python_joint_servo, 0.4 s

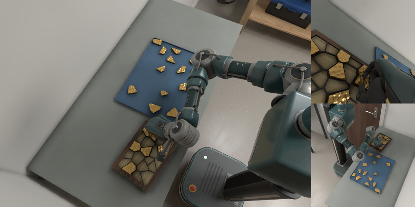R joints 58 15 -86 119 24 -111 101, 412 76 890, 0 0 -100, 98 -19 0, 7, tips 18 31 107, 18 62 108, 6 45 63, -10 42 56, -22 42 51. Torso joints 711. Base. Camera 299 309 1759, 19 -38 -91, -89 -45 0
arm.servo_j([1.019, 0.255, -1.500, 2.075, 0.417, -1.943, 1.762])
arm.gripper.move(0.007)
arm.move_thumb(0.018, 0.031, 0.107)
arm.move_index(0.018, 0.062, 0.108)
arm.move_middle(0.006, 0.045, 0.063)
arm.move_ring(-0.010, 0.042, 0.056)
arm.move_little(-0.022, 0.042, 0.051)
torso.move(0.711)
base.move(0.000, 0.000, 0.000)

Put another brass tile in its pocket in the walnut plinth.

arm.servo_j([1.031, 0.256, -1.480, 2.089, 0.437, -1.956, 1.746])
arm.gripper.move(0.010)
arm.move_thumb(0.018, 0.028, 0.107)
arm.move_index(0.018, 0.064, 0.108)
arm.move_ring(-0.011, 0.041, 0.057)
